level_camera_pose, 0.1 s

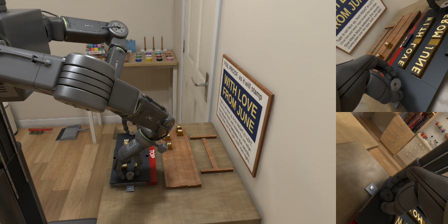R -120 519 568, -3 100 0, -97 -3 -24, 30, tips 13 18 104, 20 61 105, 5 61 105, -8 34 55, -18 33 50. L -140 519 804, 3 100 -2, -96 3 29, 32, tips 12 -17 104, 20 -61 105, 5 -61 105, -8 -34 56, -18 -33 50. Base. Camera 555, 0 47 88, 100 0 0
R470630392497600500403497476030t500500500i500500500m500500500r500500500l500500500 L465630451503600498404503529032t500500500i500500500m500500500r500500500l500500500 B500500500

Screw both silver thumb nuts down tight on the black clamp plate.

R470630391497600498411497454030m500499500 L465630451504600499400504507030t501499500r500500499
